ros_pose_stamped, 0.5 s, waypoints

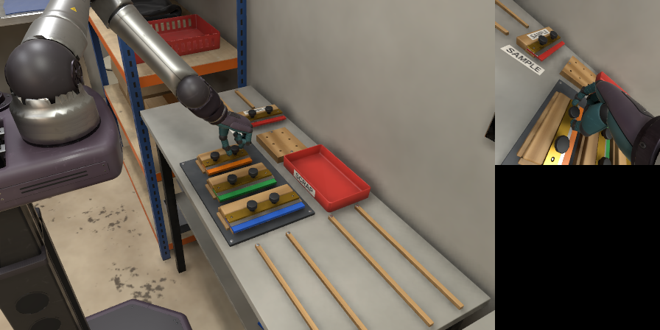R 467 102 905, 0 0 -100, 100 0 0, 16, tips 8 24 124, 23 66 125, 7 45 69, -10 42 62, -21 41 56. Base. Camera 76 -731 1552, 36 71 -61, 89 -46 0
pose: {position: {x: 0.4671, y: 0.1019, z: 0.9048}, orientation: {x: 0.707, y: 0.707, z: 0.001, w: 0.002}}
gripper: {position: 0.0164}
thumb: {thumb_x: 0.0084, thumb_y: 0.0242, thumb_z: 0.1243}
index: {index_x: 0.0232, index_y: 0.0661, index_z: 0.1250}
middle: {middle_x: 0.0069, middle_y: 0.0452, middle_z: 0.0693}
ring: {ring_x: -0.0100, ring_y: 0.0418, ring_z: 0.0623}
little: {little_x: -0.0212, little_y: 0.0409, little_z: 0.0557}
base: {forward: 0.0000, left: 0.0000, turn_left: 0.000}

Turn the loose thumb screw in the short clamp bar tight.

pose: {position: {x: 0.4665, y: 0.1012, z: 0.9056}, orientation: {x: 0.708, y: 0.706, z: 0.002, w: 0.003}}
gripper: {position: 0.0000}
thumb: {thumb_x: 0.0107, thumb_y: 0.0419, thumb_z: 0.1231}
index: {index_x: 0.0244, index_y: 0.0475, index_z: 0.1211}
middle: {middle_x: 0.0069, middle_y: 0.0451, middle_z: 0.0689}
ring: {ring_x: -0.0100, ring_y: 0.0418, ring_z: 0.0619}
little: {little_x: -0.0213, little_y: 0.0409, little_z: 0.0553}
base: {forward: -0.0003, left: 0.0000, turn_left: 0.000}
